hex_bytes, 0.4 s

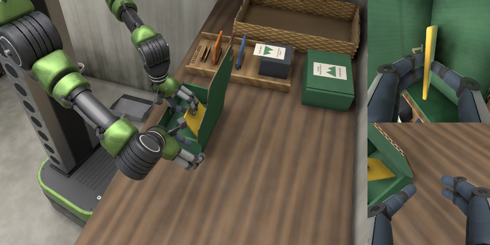R 19 720 549, 64 70 31, 45 -1 -89, 39, tips 0 -29 145, 12 28 147, -12 28 146. L 20 796 772, 69 67 -27, -62 74 25, 3, tips 0 10 144, 12 -10 146, -12 -10 146. Base. Camera 1687, 0 74 67, 100 0 0

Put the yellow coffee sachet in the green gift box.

800800800800800800AEB80080080080080080080080080080488088A66B8067FFFFF80080080080080D801800800800800800800
